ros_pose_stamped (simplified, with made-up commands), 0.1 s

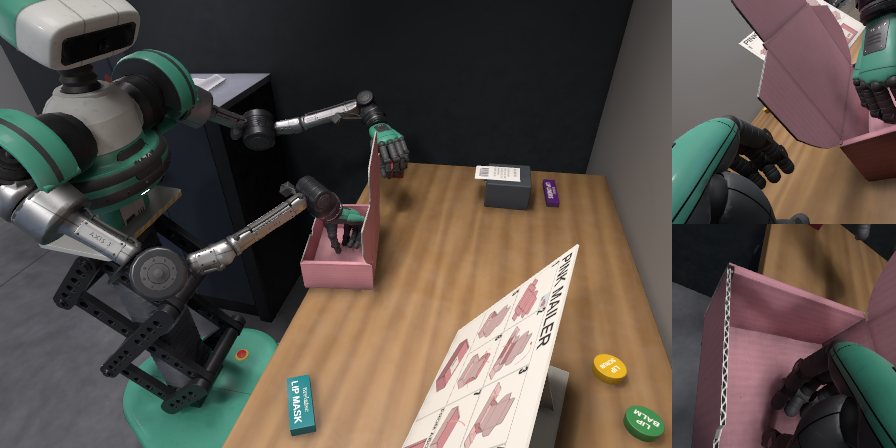R 505 115 16, -3 -7 -100, 40 91 -7, 17, tips 15 29 124, 21 60 123, 4 62 124, -12 66 122, -27 67 109. L 588 312 116, 21 -37 -91, -47 77 -42, 37, tips 15 -21 124, 21 -73 125, 4 -73 125, -13 -73 122, -27 -75 109. Base. Camera 752 -673 649, -26 78 -57, 96 25 -9
right_pose: {position: {x: 0.5048, y: 0.1148, z: 0.0162}, orientation: {x: -0.207, y: -0.978, z: 0.035, w: 0.006}}
right_gripper: {position: 0.0166}
right_thumb: {thumb_x: 0.0151, thumb_y: 0.0290, thumb_z: 0.1245}
right_index: {index_x: 0.0207, index_y: 0.0595, index_z: 0.1232}
right_middle: {middle_x: 0.0045, middle_y: 0.0616, middle_z: 0.1236}
right_ring: {ring_x: -0.0124, ring_y: 0.0656, ring_z: 0.1218}
right_little: {little_x: -0.0275, little_y: 0.0673, little_z: 0.1091}
left_pose: {position: {x: 0.5879, y: 0.3124, z: 0.1161}, orientation: {x: -0.263, y: 0.940, z: -0.210, w: 0.053}}
left_gripper: {position: 0.0366}
left_thumb: {thumb_x: 0.0151, thumb_y: -0.0211, thumb_z: 0.1242}
left_index: {index_x: 0.0213, index_y: -0.0726, index_z: 0.1252}
left_middle: {middle_x: 0.0039, middle_y: -0.0727, middle_z: 0.1252}
left_ring: {ring_x: -0.0126, ring_y: -0.0730, ring_z: 0.1217}
left_little: {little_x: -0.0274, little_y: -0.0747, little_z: 0.1090}
base: {forward: 0.0000, left: 0.0000, turn_left: 0.000}

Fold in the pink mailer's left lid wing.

right_pose: {position: {x: 0.5038, y: 0.1096, z: -0.0031}, orientation: {x: -0.206, y: -0.977, z: 0.046, w: 0.009}}
right_gripper: {position: 0.0220}
right_thumb: {thumb_x: 0.0152, thumb_y: 0.0289, thumb_z: 0.1245}
right_index: {index_x: 0.0207, index_y: 0.0665, index_z: 0.1262}
right_middle: {middle_x: 0.0035, middle_y: 0.0656, middle_z: 0.1256}
right_ring: {ring_x: -0.0125, ring_y: 0.0655, ring_z: 0.1218}
right_little: {little_x: -0.0275, little_y: 0.0672, little_z: 0.1091}
left_pose: {position: {x: 0.5995, y: 0.2848, z: 0.1147}, orientation: {x: -0.263, y: 0.941, z: -0.205, w: 0.055}}
left_gripper: {position: 0.0372}
left_thumb: {thumb_x: 0.0152, thumb_y: -0.0206, thumb_z: 0.1250}
left_index: {index_x: 0.0214, index_y: -0.0725, index_z: 0.1252}
left_middle: {middle_x: 0.0038, middle_y: -0.0725, middle_z: 0.1251}
left_ring: {ring_x: -0.0126, ring_y: -0.0726, ring_z: 0.1217}
left_little: {little_x: -0.0274, little_y: -0.0750, little_z: 0.1097}
base: {forward: -0.0002, left: -0.0001, turn_left: 0.000}
